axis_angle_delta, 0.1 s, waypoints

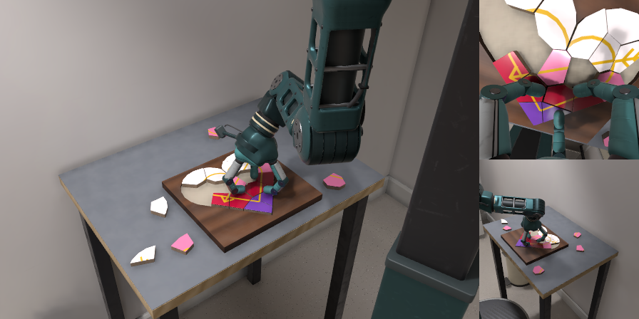R 290 -135 24, 2 1 -100, -46 -89 -2, 48, tips 0 -33 137, 28 16 137, -28 16 137. Base. Camera -137 568 731, 44 -66 -61, -83 -55 0

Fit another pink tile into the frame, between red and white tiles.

position: -0.4 -0.3 1.0; rotation: -0.35 0.54 -0.76 2.7; gripper: 4.8; thumb: 0.0 0.0 0.0; index: 0.0 0.0 0.0; middle: 0.0 0.0 0.0
base: 0.0 0.0 0.0
